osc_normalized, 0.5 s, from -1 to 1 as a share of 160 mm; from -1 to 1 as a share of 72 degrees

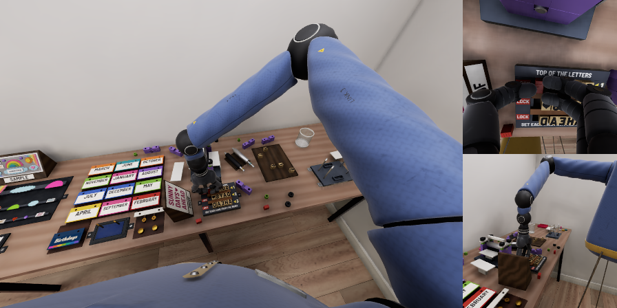R 497 196 36, 5 -7 -100, 40 -91 8, 8, tips 0 -17 159, 15 13 160, -15 14 160. Base. Camera 134 13 756, 66 12 -74, 18 -98 0

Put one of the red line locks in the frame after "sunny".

[0.000, 0.000, 0.000, 0.000, 0.000, 0.000, 0.80, 0.000, -0.052, 0.015, 0.000, 0.055, 0.017, 0.000, 0.036, 0.001, 0.000, 0.000, 0.000]
